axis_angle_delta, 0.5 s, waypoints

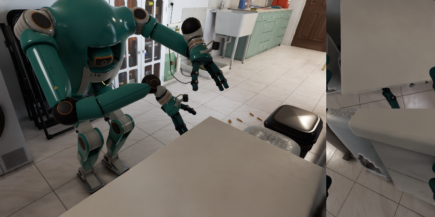R 575 107 118, 54 46 -71, 46 -86 -20, 126, tips 0 -75 145, 12 75 146, -12 74 147. L 632 104 308, 66 -28 -70, -20 -96 19, 126, tips 0 75 146, 12 -74 147, -12 -74 147. Camera 954 -504 592, -57 65 -50, 73 68 6

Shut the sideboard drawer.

right position: -1.1 -0.1 0.2; rotation: 0.00 0.00 1.00 3.0; thumb: 0.0 0.0 0.0; index: 0.0 0.2 -0.1; middle: 0.0 0.0 -0.1
left position: 0.2 0.1 -0.2; rotation: -0.04 0.99 0.11 0.1; thumb: 0.0 0.0 0.0; index: 0.0 0.0 0.0; middle: 0.0 0.0 0.0
